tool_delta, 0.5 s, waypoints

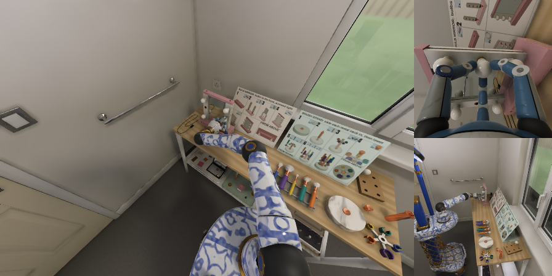R 112 643 699, 60 16 78, -41 90 13, 28, tips 0 -21 146, 20 11 146, -19 11 146. Base. Head 22 50. Camera 805, 0 77 64, 100 0 0

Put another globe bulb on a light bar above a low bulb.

R500500500500499504505t500497500i501501500m497501500 B500500500
